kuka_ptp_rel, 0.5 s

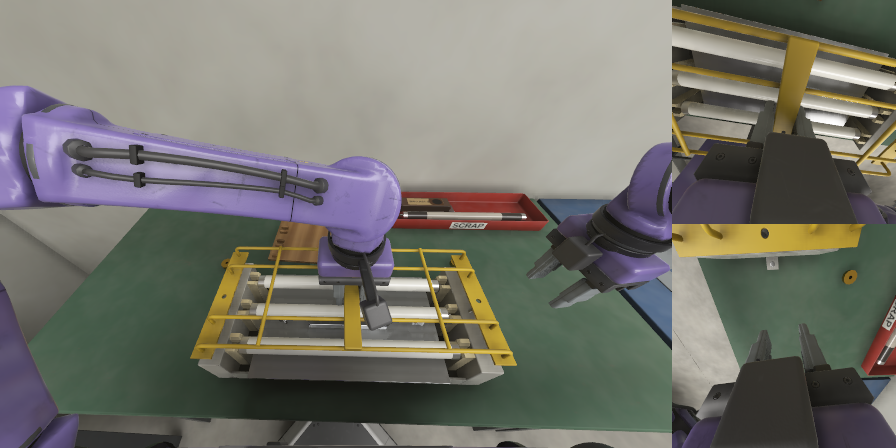R joints 127 92 88 130 1 -158 15, 318 -354 149, 1 0 -100, 99 12 1, 42. L joints 145 15 72 113 -14 -87 106, 311 -25 135, 0 0 -100, -2 -100 0, 28. Torso joints 626. Base. Head 0 46. Camera 131 0 489, 70 0 -72, 0 -100 0

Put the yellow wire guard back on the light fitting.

R: PTP_REL {A1 -0.01, A2 -0.02, A3 -0.02, A4 -0.04, A5 -0.04, A6 0.03, A7 -0.05}
L: PTP_REL {A1 -1.94, A2 0.08, A3 -0.63, A4 2.56, A5 -3.88, A6 3.17, A7 0.66}
L: GRIP(18.2)
